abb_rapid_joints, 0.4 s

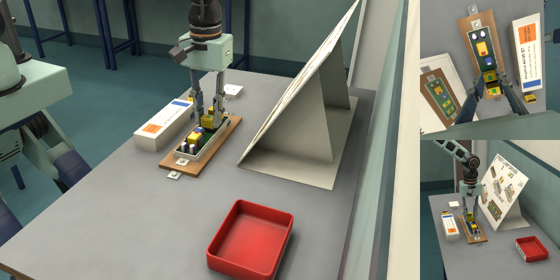R joints -25 35 -5 94 3 52 103, 520 193 857, 0 0 -100, -100 -10 0, 31. Torso joints 277. Camera 906 -416 1258, -45 71 -54, 86 52 -3
MoveAbsJ [-25.1,34.9,-4.9,93.8,3.5,51.7,103.2], vmax, fine, tool0;
g_MoveTo 30.7;
Set_torso [276.9];

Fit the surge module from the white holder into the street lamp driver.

MoveAbsJ [-25.1,34.4,-4.9,94.2,3.6,51.3,103.1], vmax, fine, tool0;
g_MoveTo 45.9;
